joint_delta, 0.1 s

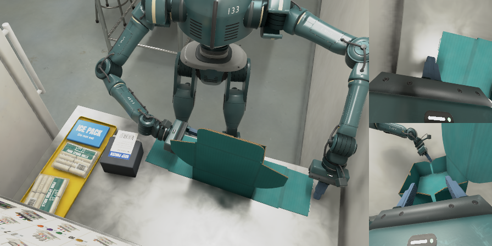R joints 42 36 -60 91 -51 34 -80, 497 7 97, 20 97 -16, 98 -21 1, 73. L joints 94 56 -123 73 -77 39 1, 582 412 17, 38 -10 -92, -22 -98 2, 0. Torso joints 443. Base. Camera 1072 44 1005, -59 -10 -80, -15 99 -1

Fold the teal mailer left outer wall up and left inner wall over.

R500498496495497501501500 L492496502492504497494502 B500500500
